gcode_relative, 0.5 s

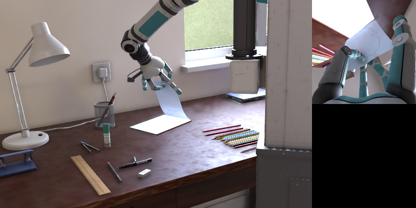R 495 559 165, 55 -33 -77, 70 -32 64, 0, tips 0 -10 134, 98 -32 141, 6 4 137, -5 4 137, -98 -32 141. Camera -1022 94 504, 92 31 -26, 31 -95 -4

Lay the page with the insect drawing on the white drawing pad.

G91 G1 X-57.8 Y27.2 Z-67.3 A-1.0 B-2.7 C0.3 S0.0
